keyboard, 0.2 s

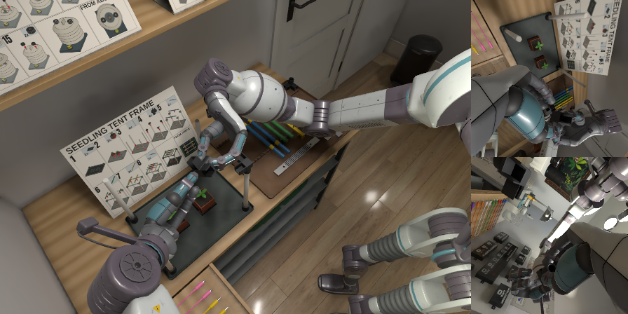R -69 574 388, -47 0 -88, 88 0 -47, 12, tips 22 42 152, 34 74 154, 9 75 154. L -106 568 316, 47 1 88, 23 -97 -12, 40, tips 21 -28 153, 34 -88 155, 9 -88 154. Base. Camera 1003, -1 82 57, 100 1 0

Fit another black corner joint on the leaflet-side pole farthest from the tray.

R> x12 thumb -1 0 1 L> d1 w1 e1
